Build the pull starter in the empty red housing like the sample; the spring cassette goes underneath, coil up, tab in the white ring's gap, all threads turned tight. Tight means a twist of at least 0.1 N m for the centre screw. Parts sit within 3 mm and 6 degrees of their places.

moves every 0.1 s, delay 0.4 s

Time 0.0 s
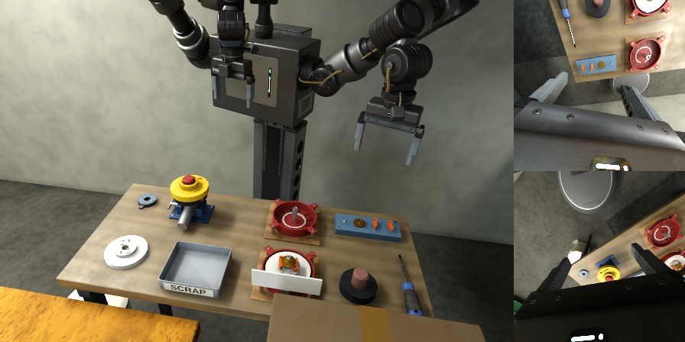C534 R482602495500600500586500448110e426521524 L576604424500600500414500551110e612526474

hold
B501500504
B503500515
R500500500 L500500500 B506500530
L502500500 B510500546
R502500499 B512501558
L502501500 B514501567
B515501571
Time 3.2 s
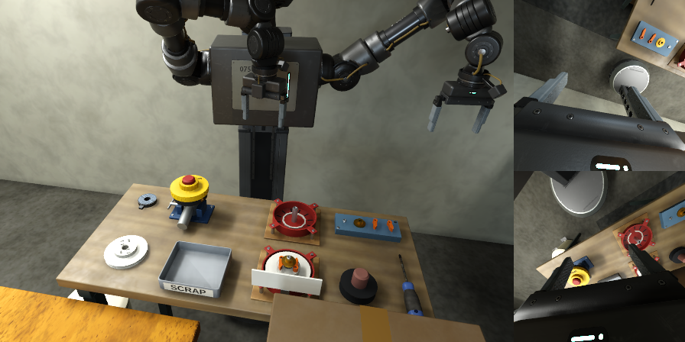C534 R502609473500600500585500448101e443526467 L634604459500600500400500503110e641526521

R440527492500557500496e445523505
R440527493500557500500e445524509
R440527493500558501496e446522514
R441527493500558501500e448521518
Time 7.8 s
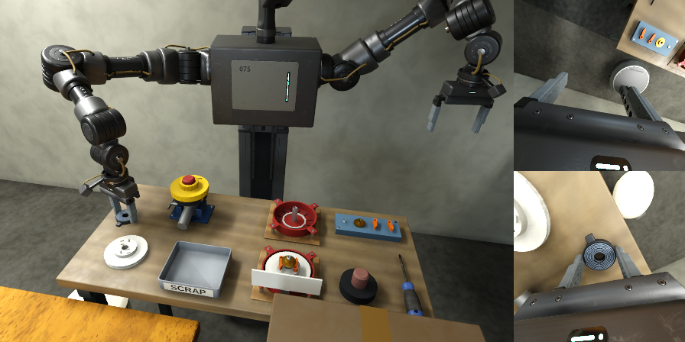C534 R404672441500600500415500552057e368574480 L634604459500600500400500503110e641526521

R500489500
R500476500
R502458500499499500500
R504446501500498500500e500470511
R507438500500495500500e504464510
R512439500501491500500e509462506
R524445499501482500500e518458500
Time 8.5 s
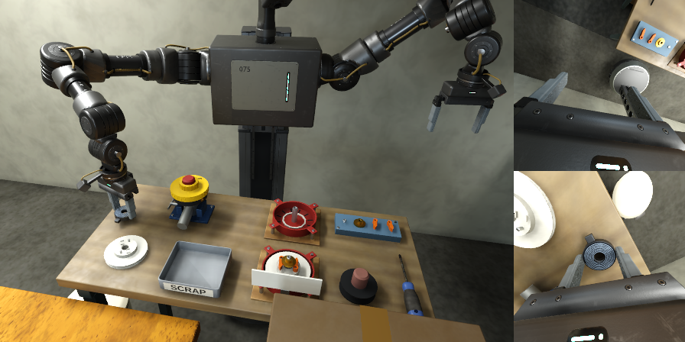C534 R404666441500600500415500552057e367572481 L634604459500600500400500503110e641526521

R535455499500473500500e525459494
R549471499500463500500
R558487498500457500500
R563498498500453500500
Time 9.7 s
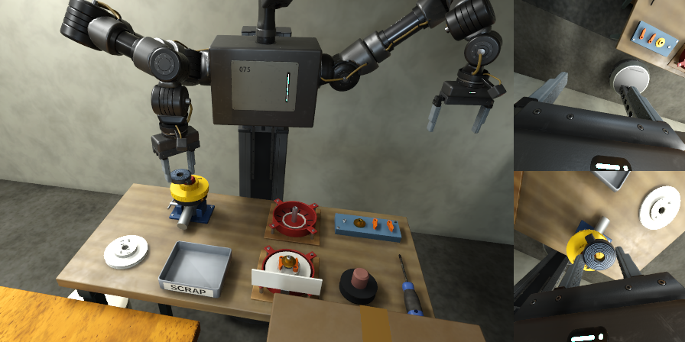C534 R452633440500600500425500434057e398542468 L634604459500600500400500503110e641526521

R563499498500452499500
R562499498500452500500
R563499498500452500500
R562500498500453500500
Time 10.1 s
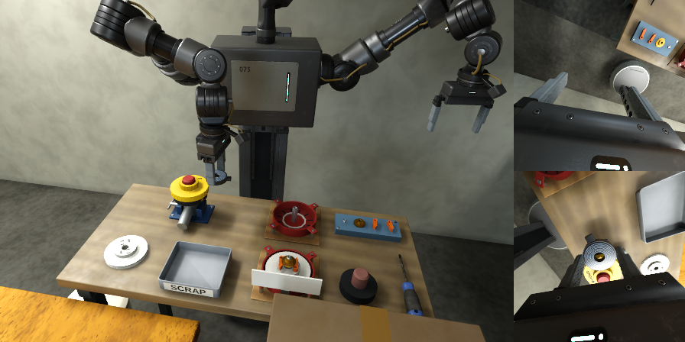C534 R477633439500600500480500402057e420540460 L634604459500600500400500503110e641526521

R562501498500453499500e561498508
R561506498499453499500
R557514498499456499500
R541531499500468500500
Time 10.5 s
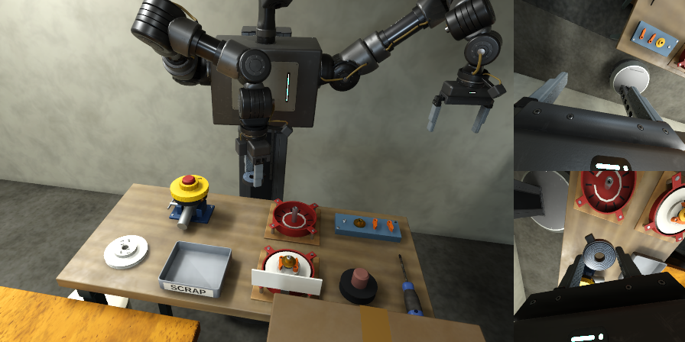C534 R502633439499600500544501410057e444539457 L634604459500600500400500503110e641526521

R524545499500481500500
R509545499500492499500
R501536499
R498520499
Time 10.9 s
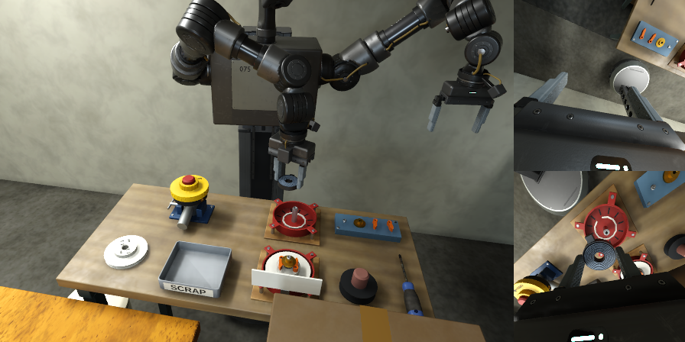C534 R525637438500600500588500452057e468540461 L634604459500600500400500503110e641526521

R499509501
R500502501
hold
hold
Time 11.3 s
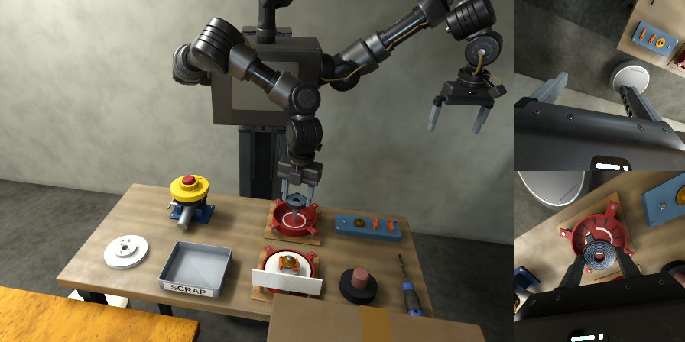C534 R529653438500600500593500462057e477551458 L634604459500600500400500503110e641526521

hold
hold
hold
R500503501
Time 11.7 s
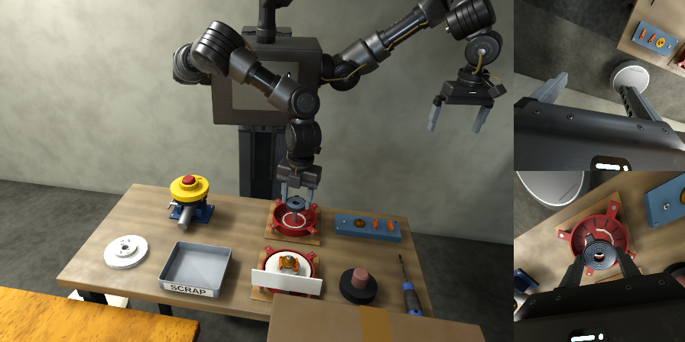C534 R530654438500600500593500462057e477553458 L634604459500600500400500503110e641526521

R500508501
R500512501
R500514500e502514495
R500519500500501500500e501521492
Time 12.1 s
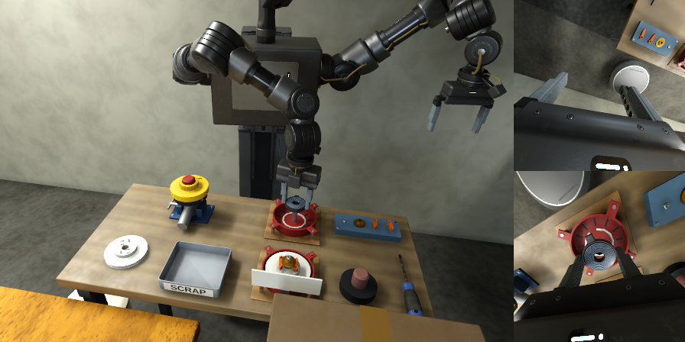C534 R529654438500600500592500462057e477553458 L634604459500600500400500503110e641526521

R500523500e501523492
R500521500e501520494
R500517500e501518495
R500511501e500514496
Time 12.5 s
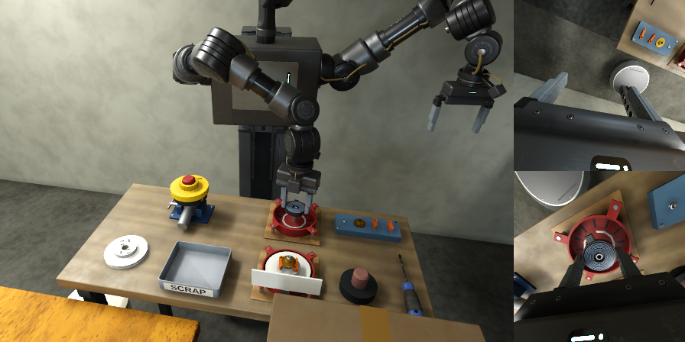C534 R530659438500600500592500462057e477556457 L634604459500600500400500503110e641526521

R500508501e500510497
Re499506498
R500501500
hold
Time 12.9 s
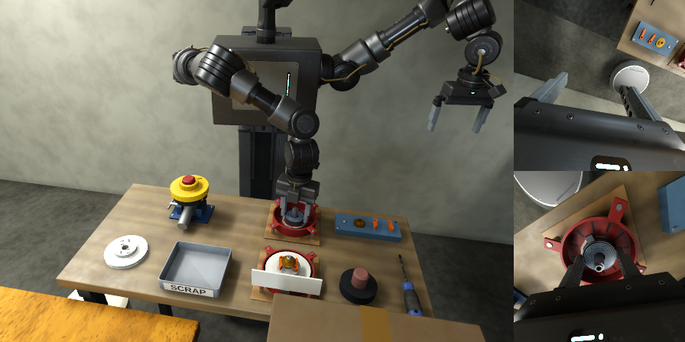C534 R530667438500600500592500461057e478565454 L634604459500600500400500503110e641526521

hold
R500500500500500500513
hold
hold
hold
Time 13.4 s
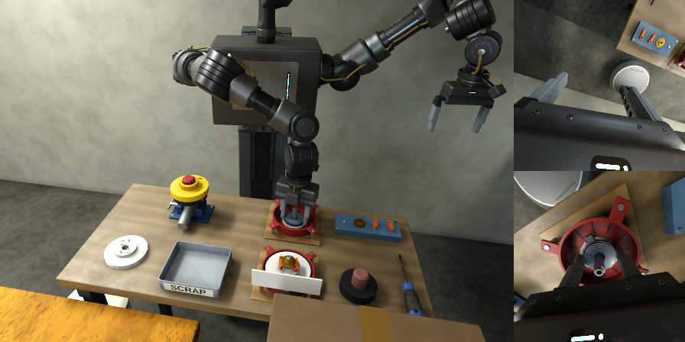C534 R530669438500600500592500461057e477567453 L634604459500600500400500503110e641526521

R499499500
R499490500
R499477500
R499460500
R497449500500502500500
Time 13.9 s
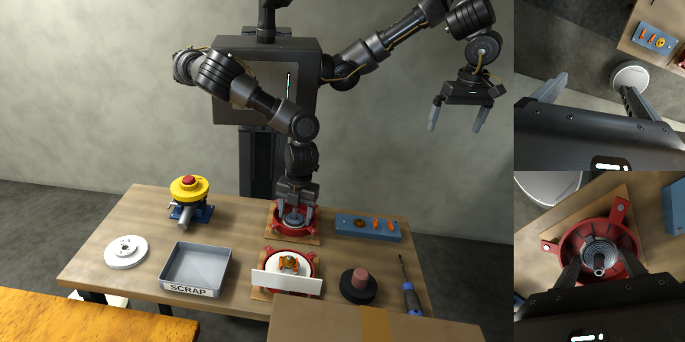C534 R530669438500600500592500461070e477567453 L634604459500600500400500503110e641526521

R486447497500508500500
R473454494500516500500
R456472489500525500500
R446490486500531500500
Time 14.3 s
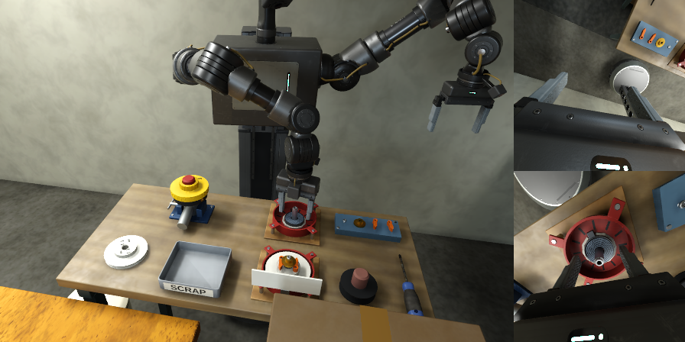C534 R529661438500600500592500461070e476562454 L634604459500600500400500503110e641526521

R441502484501535500500
R440505484501536500503
R441505484500536500500
R441505485500535501500
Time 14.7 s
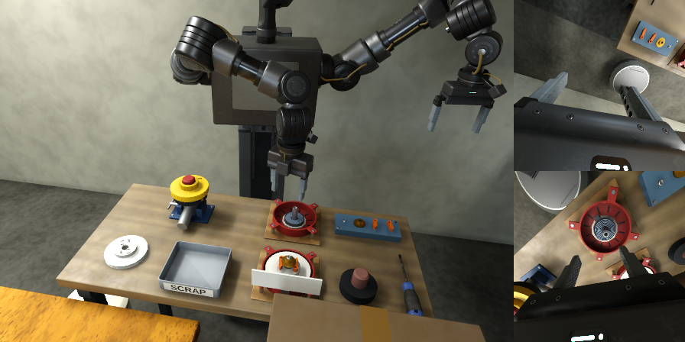C534 R520643436500600499583499444070e464550455 L634604459500600500400500503110e641526521

R441504485500535501500
R440504485500535500500
R440505484500535500500
R441505484500535500500
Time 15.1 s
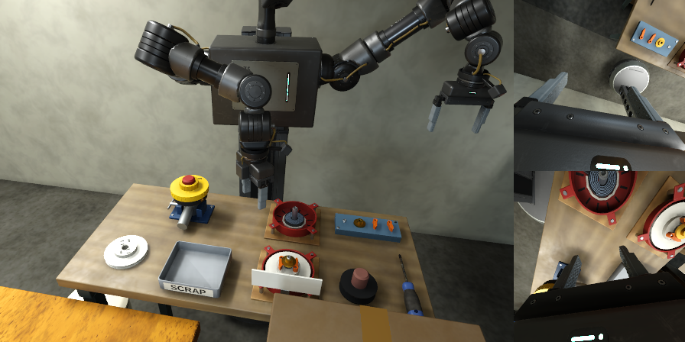C534 R497644429501600500547500412072e443552451 L634604459500600500400500503110e641526521

R441504484500535500500
R441504485500536500500
R441504485500535500500
R441504485500535501503
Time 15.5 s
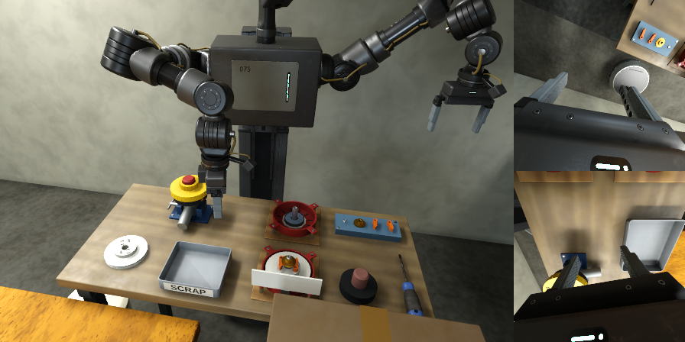C534 R473646423500600500501500400073e423555451 L634604459500600500400500503110e641526521

R441504484500535501500e471506512
R442505485500535500500
R445509485500533500500
R449516487500530500500
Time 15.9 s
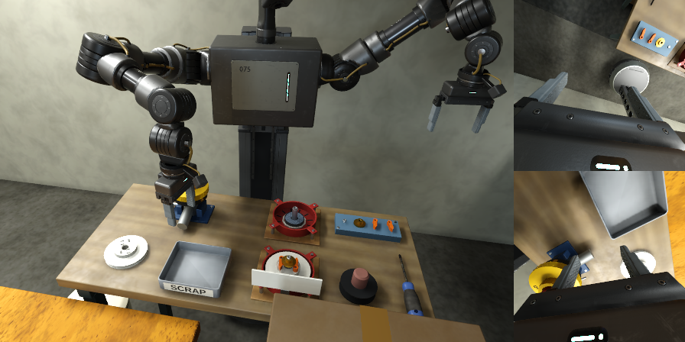C534 R450648417501600500454500411073e406559455 L634604459500600500400500503110e641526521

R461524490500523501500
R475530493500515501500
R488529496500508501500
R496522498499503500500
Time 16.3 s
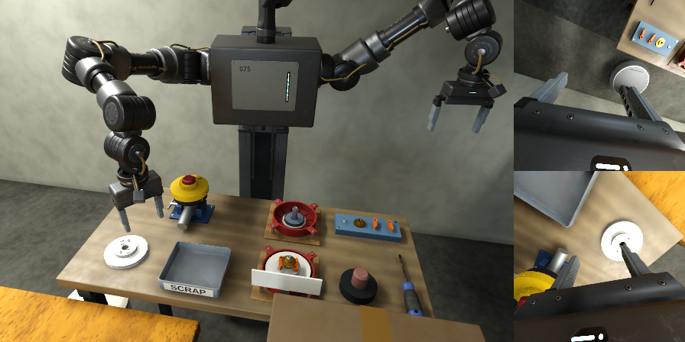C534 R428650410501600500418501443076e395563459 L634604459500600500400500503110e641526521

R500512500
R500505501
hold
hold
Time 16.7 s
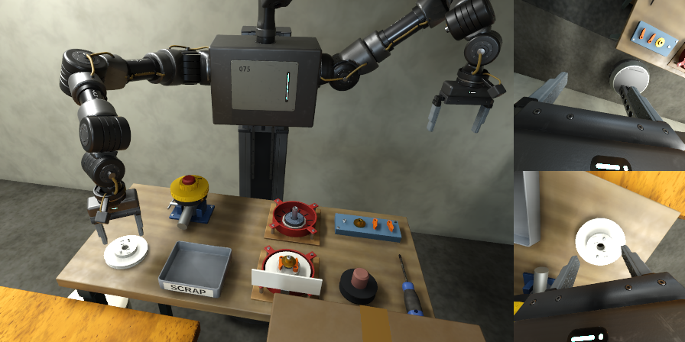C534 R416661407500600501407500464076e392571459 L634604459500600500400500503110e641526521

hold
R501505500
R500511500
R500514500
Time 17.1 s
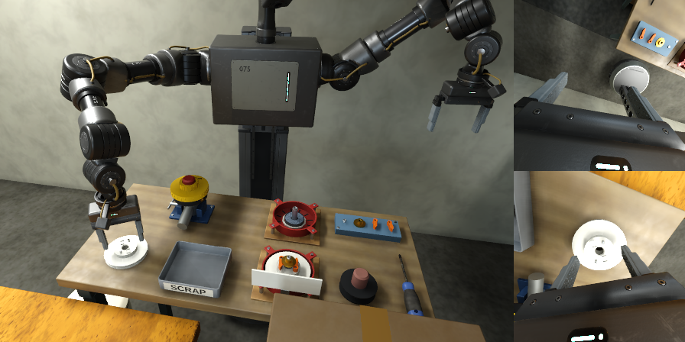C534 R416664407500600500407500464076e391573459 L634604459500600500400500503110e641526521

R500513500500500500460
R500508500500500500460
R500504500500500500460
hold
R500500500500500500460
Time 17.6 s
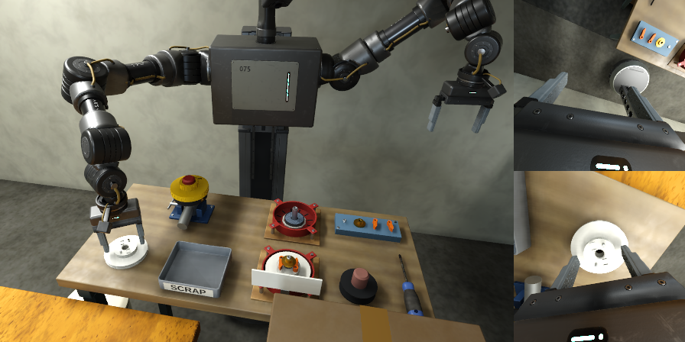C534 R416667407500600500407500464076e391575459 L634604459500600500400500503110e641526521

R500500500500500500490
R500500500500500500490
R500500500500500500490
hold
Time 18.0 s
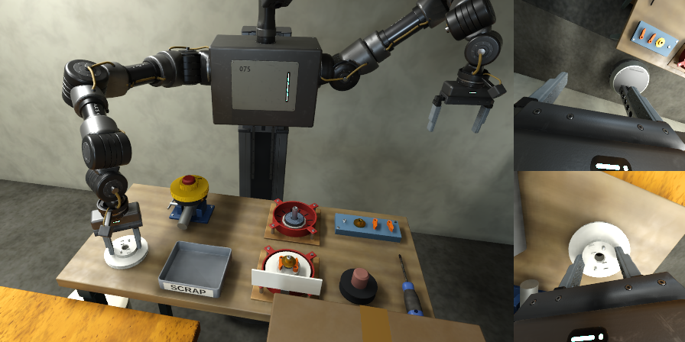C534 R416670407500600500407500464057e391577458 L634604459500600500400500503110e641526521

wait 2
R500489500
R500477501
R502459501
R504448502500499500500e503466506
R510440503500497500500e509454507
R517442505500495500500e513454507
R531453508500492501500e518460504
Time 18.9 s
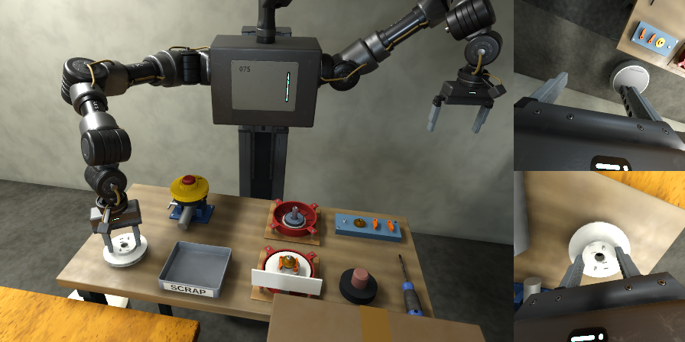C534 R416666407500600500407500464056e391574459 L634604459500600500400500503110e641526521

R543468512501489501500e522469501
R554483514501486500500e525479496
R557494515501486500500e525489492
R559500515500485499500e527494489
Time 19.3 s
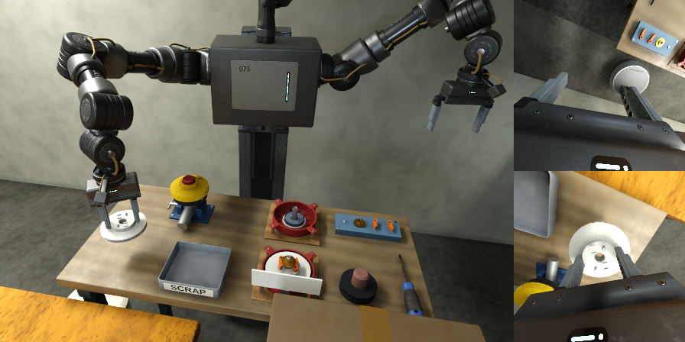C534 R419644408500600499408500461056e393559462 L634604459500600500400500503110e641526521

R559501516500485499500
R559500516500485500500
R560499516500485500500
R560499515500485500500
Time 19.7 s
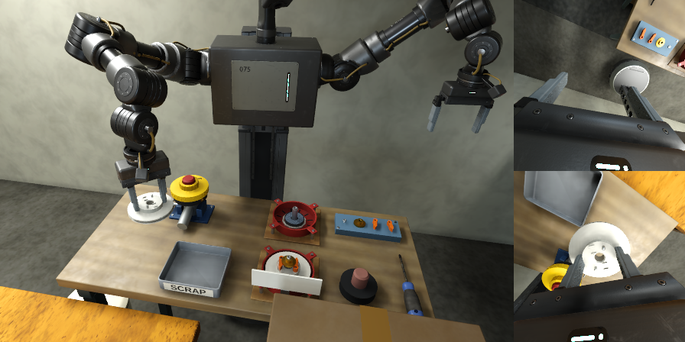C534 R439636413499600500416499446056e403550461 L634604459500600500400500503110e641526521

R560500516500484499500
R559500516500484499500
R559500516500485500500
R560500515500485500500e551497497
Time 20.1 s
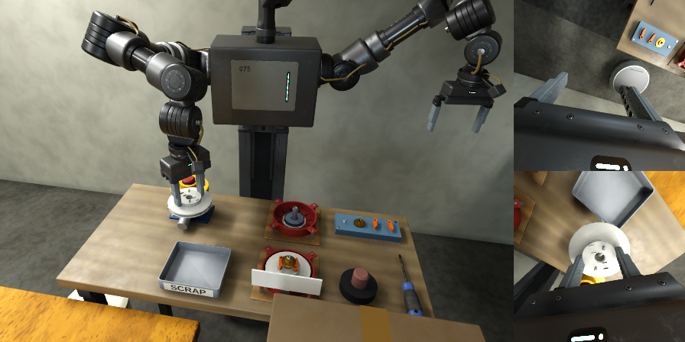C534 R462636420499600500429499430056e416548456 L634604459500600500400500503110e641526521

R560499516500485500500e552497500
R559499516500485500500e551498503
R559499516500485500500e552500505
R558502515500485499500e553502507
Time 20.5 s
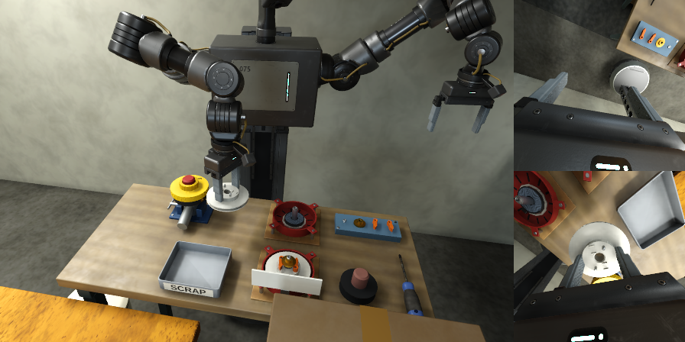C534 R485636426500600500445500416056e433547453 L634604459500600500400500503110e641526521

R557506515500485499500e551508507
R547520512500488500500e544521502
R533534509500492500500e533527498
R517537505500496499500
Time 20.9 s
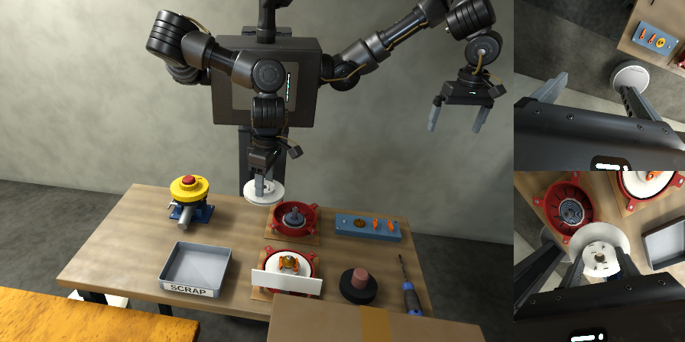C534 R509636433499600500464500407056e454547454 L634604459500600500400500503110e641526521

R506530501500498499500
R500519500
R499509500
hold
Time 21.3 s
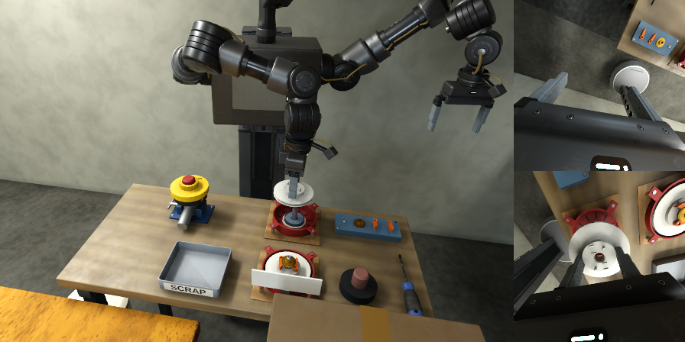C534 R528643438499600500480500402056e472553456 L634604459500600500400500503110e641526521

hold
hold
hold
hold
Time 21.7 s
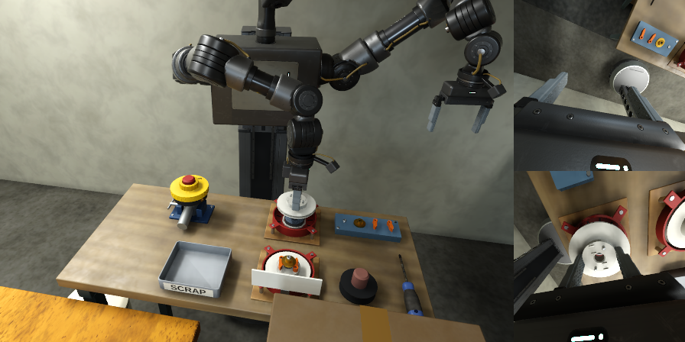C534 R530652438500600500482500402056e474559454 L634604459500600500400500503110e641526521

hold
R499504501
R499509501
R499515501
R499517500
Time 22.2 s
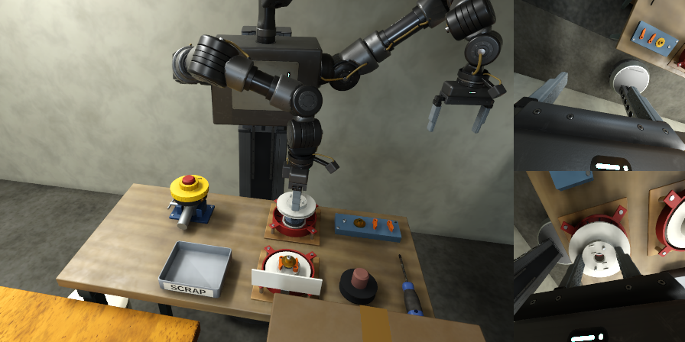C534 R530652438500600500482500402056e474559454 L634604459500600500400500503110e641526521

R500519500
R500518500
R500515501
R500510500
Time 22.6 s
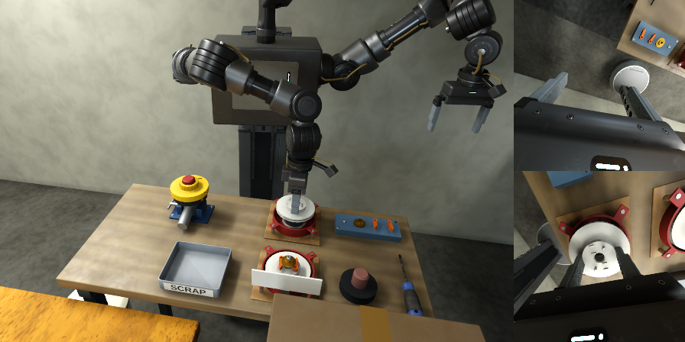C534 R529656438500600500482500402056e474561453 L634604459500600500400500503110e641526521

R500505500
hold
hold
hold
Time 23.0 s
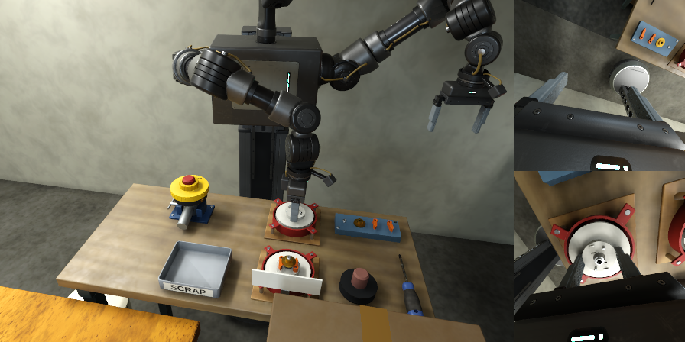C534 R529663438500600500482500402056e475566452 L634604459500600500400500503110e641526521

R499501501500500500513
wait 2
R500500500
R500494500
R500485500
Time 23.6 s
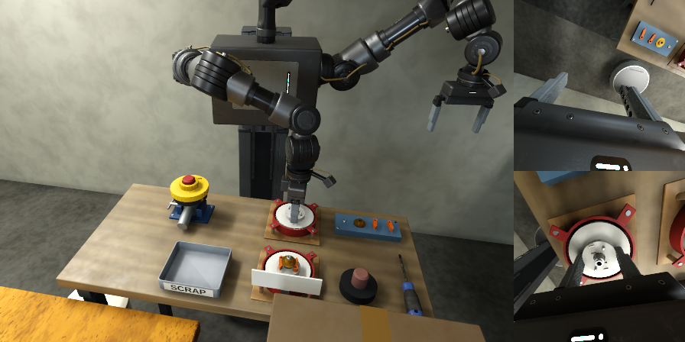C534 R529664438500600500482500402061e475567452 L634604459500600500400500503110e641526521

R493473501
R482463504
R467462506
R455468509
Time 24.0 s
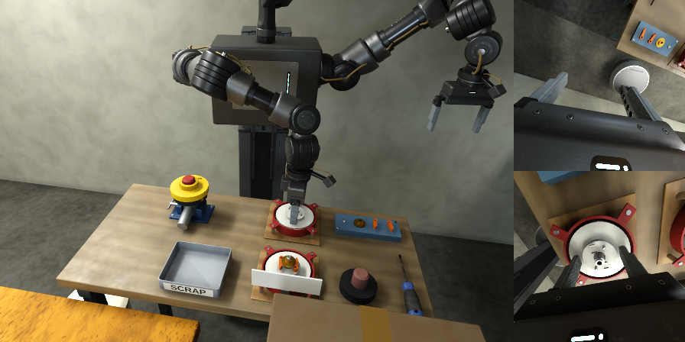C534 R529663438500600500482500402069e475567452 L634604459500600500400500503110e641526521

R448475510
R446478511
R445479511
R445479511e445480509
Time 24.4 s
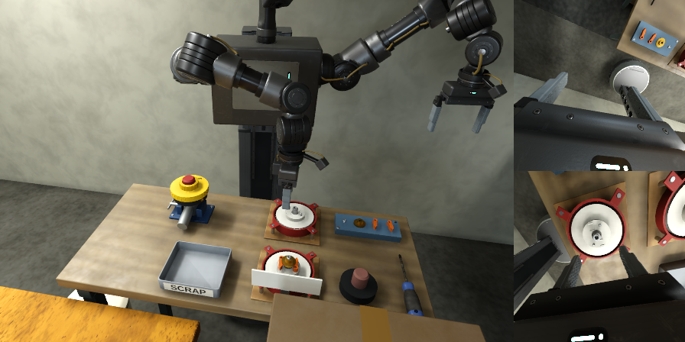C534 R521649440500600500482500402069e467557452 L634604459500600500400500503110e641526521

R445479511e446481512
R445479511e446482515
R445480511e446484518
R448481511
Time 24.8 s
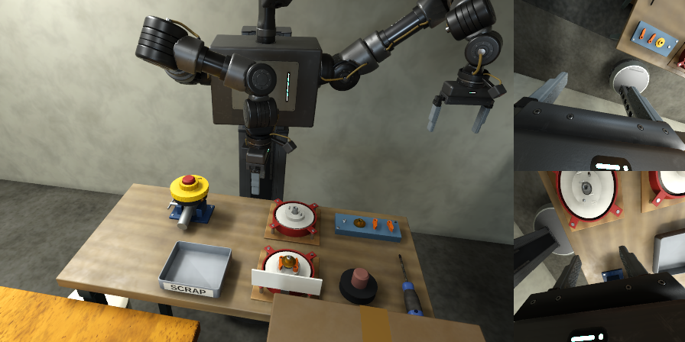C534 R500640444500600500482500402069e445549452 L634604459500600500400500503110e641526521

R456484509
R469488506
R482493504
R493497501
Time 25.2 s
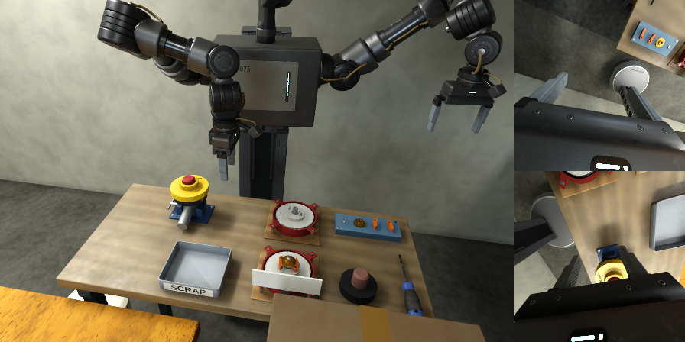C534 R478632448500600500481500402069e424542457 L634604459500600500400500503110e641526521

hold
hold
hold
hold
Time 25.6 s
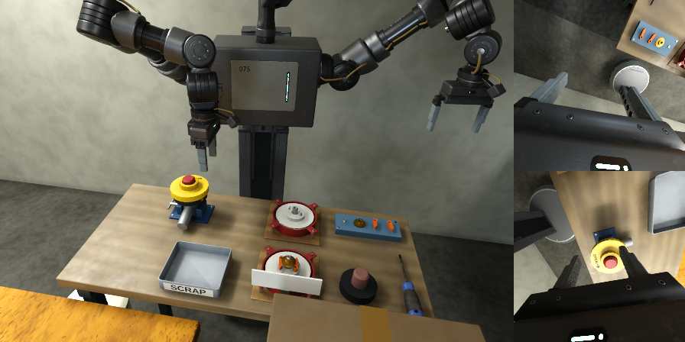C534 R467628450500600500482500402069e410539464 L634604459500600500400500503110e641526521

hold
L501501501500501501500
L503502503499502502500
L504504504498504503500
